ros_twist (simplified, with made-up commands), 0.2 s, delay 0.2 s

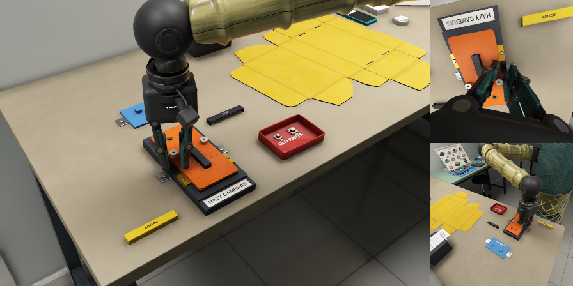R 722 120 49, 0 0 -100, 33 94 0, 21. Base. Camera 205 328 536, 67 -37 -64, -48 -88 1

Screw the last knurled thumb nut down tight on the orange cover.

twist: {linear: {x: 0.001, y: 0.003, z: -0.001}, angular: {x: 0.00, y: 0.00, z: 0.02}}
gripper: {position: 0.021}
cmd_vel: {linear: {x: 0.000, y: 0.000}, angular: {z: 0.00}}
